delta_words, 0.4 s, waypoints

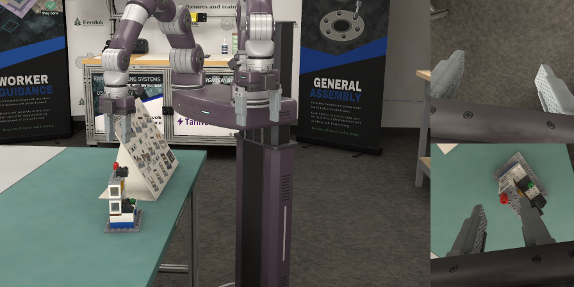R -282 366 1512, -1 100 -1, 89 1 -45, 44. L 108 271 1324, 0 100 -1, 84 0 54, 94. Base. Camera 1360, 0 25 97, 100 0 0

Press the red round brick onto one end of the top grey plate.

R right 4 away 8 tipaway 0 L right 0 B500500500
